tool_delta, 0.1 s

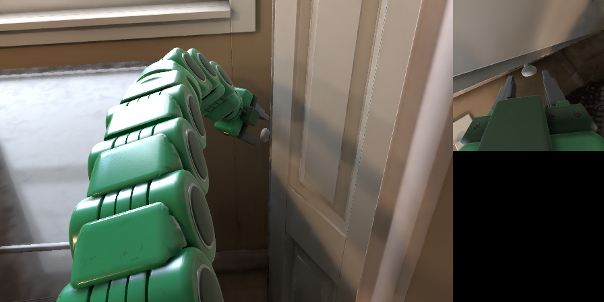R 47 527 818, 48 74 48, -38 67 -64, 52. Camera 1482, -2 58 81, 100 4 0

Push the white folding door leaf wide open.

R506503463499500495495
